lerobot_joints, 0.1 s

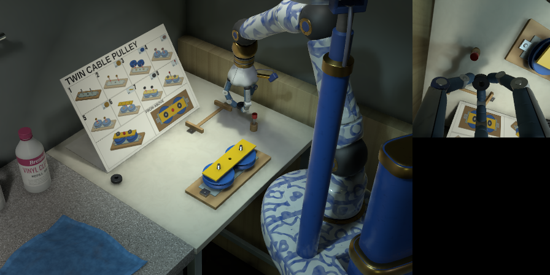R joints -18 17 -5 108 2 54 -103, 471 97 102, 1 0 -100, -42 91 0, 26, tips 0 -22 145, 18 10 145, -17 10 145. Torso joints 521. Base. Camera -831 706 1130, 73 -28 -63, -35 -94 0
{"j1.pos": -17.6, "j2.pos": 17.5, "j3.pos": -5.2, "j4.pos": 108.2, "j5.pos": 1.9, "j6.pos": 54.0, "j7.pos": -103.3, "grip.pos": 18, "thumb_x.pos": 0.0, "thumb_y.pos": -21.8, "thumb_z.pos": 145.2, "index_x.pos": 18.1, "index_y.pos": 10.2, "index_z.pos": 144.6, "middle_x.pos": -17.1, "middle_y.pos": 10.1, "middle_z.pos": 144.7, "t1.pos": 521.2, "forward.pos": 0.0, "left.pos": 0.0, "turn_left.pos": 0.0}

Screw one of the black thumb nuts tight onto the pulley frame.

{"j1.pos": -18.2, "j2.pos": 11.0, "j3.pos": -0.1, "j4.pos": 114.4, "j5.pos": 0.2, "j6.pos": 54.8, "j7.pos": -118.0, "grip.pos": 8, "thumb_x.pos": 0.0, "thumb_y.pos": -10.5, "thumb_z.pos": 140.5, "index_x.pos": 3.7, "index_y.pos": 2.2, "index_z.pos": 137.1, "middle_x.pos": -2.6, "middle_y.pos": 1.9, "middle_z.pos": 137.5, "t1.pos": 521.1, "forward.pos": 0.0, "left.pos": 0.0, "turn_left.pos": 0.0}
